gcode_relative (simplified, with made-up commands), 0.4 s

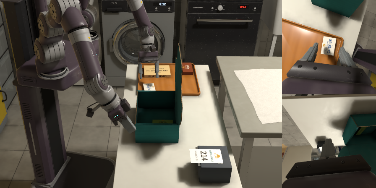R 464 -410 172, 46 20 -87, -39 92 0, 0. L 395 146 76, 17 -43 -89, -93 -36 -1, 70. Base. Camera 777 -1438 986, -22 82 -53, 97 26 0

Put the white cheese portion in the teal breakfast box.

T2 G91 G1 X3.7 Y-10.7 Z-21.1
